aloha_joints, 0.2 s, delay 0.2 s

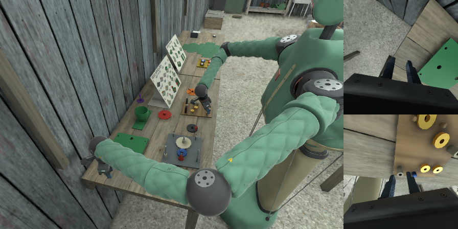R joints 60 52 -95 124 74 -92 47, 466 -217 53, -33 -18 -93, 47 -88 0, 30. L joints 78 51 -96 75 87 -73 43, 891 480 122, 0 0 -100, 33 -94 0, 30. Torso joints 810. Base. Camera 484 891 944, 17 -73 -66, -97 -24 2
[1.368, 0.894, -1.677, 1.301, 1.513, -1.274, 0.758, 0.27, 1.052, 0.904, -1.663, 2.168, 1.291, -1.609, 0.829, 0.27, 0.810, 0.000, 0.000, 0.000]

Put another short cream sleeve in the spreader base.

[1.368, 0.894, -1.676, 1.301, 1.513, -1.274, 0.759, 0.27, 1.027, 0.892, -1.673, 2.139, 1.262, -1.587, 0.818, 0.27, 0.810, 0.000, 0.000, 0.000]
